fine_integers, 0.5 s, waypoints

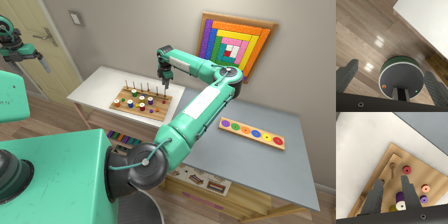R 642 -393 121, 0 1 -100, -97 -26 -1, 30. L 637 238 296, 0 0 -100, 0 -100 0, 110. Base. Camera -77 -271 753, 62 -13 -77, -17 -98 2
64223,-39333,12128,-24871,19077,3,3047,63700,23818,29582,-31412,-7,31,11000,0,0,0

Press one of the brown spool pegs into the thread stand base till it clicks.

64065,-39314,9477,-24872,19073,5,3047,63695,23818,29582,-31417,-7,16,11000,2,2,4
